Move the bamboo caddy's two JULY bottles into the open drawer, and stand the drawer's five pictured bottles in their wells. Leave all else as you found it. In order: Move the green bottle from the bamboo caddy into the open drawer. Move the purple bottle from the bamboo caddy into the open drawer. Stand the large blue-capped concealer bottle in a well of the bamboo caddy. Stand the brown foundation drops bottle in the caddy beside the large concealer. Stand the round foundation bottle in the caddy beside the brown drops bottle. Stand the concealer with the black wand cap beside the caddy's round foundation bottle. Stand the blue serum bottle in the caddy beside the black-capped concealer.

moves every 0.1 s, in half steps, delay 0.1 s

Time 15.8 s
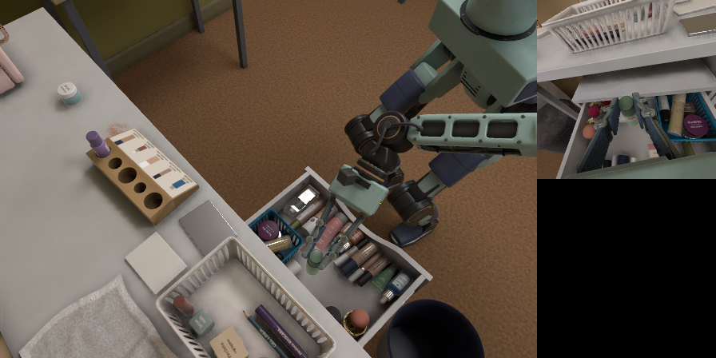C560 R519687315449555434421500561027e625602333

hold
R498502499
R498514499
R498532496
R496552495
R494564494
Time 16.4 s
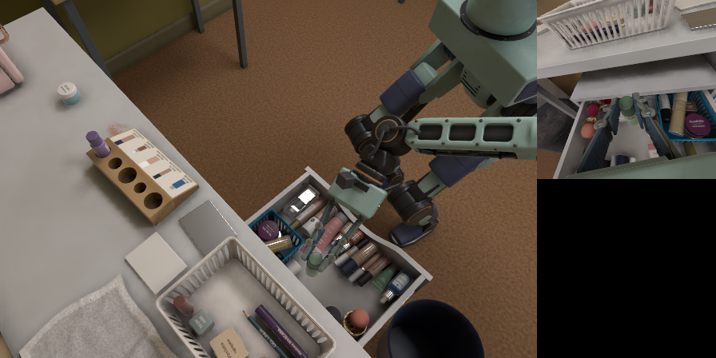C560 R519690314449555434421500561027e624605333

R495564497
R498560499
R503548499
R502532501
R500516500
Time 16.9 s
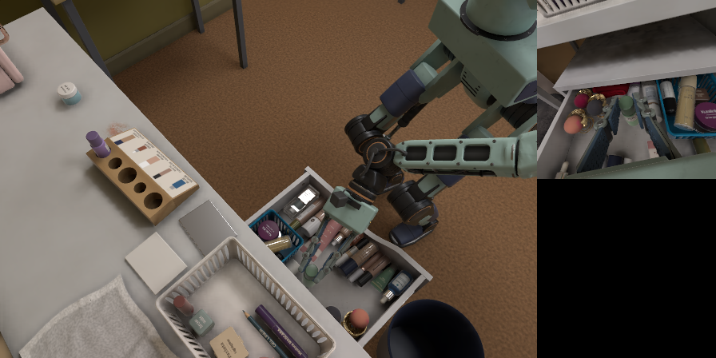C560 R518706313449555434421500561027e621617335

hold
hold
hold
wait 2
R502504501
R502508501500498500500
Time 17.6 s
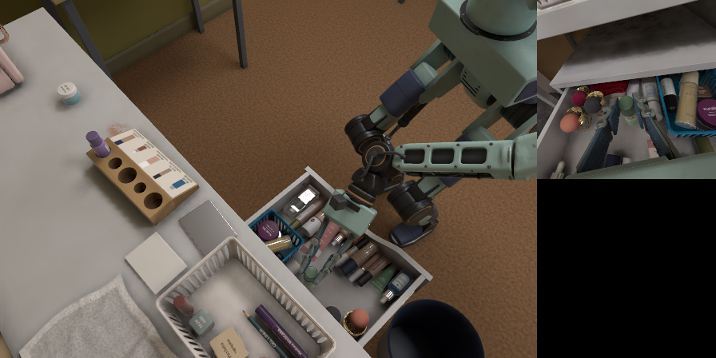C560 R518708313449556434421500561027e621618335

R500510500
R499510502
R500512500
R500500500
hold
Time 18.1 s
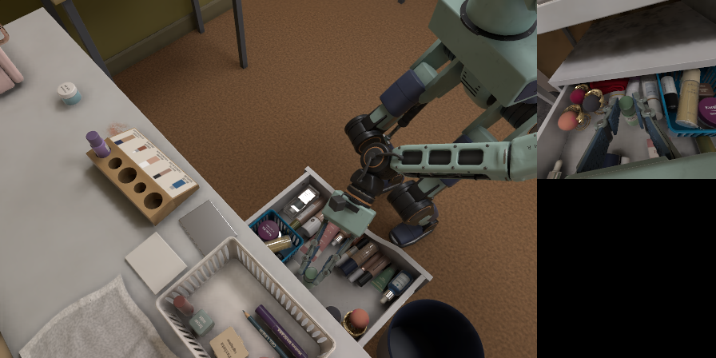C560 R518710313450555434420500560027e620620336

hold
hold
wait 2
R500500500500500500510
hold
hold
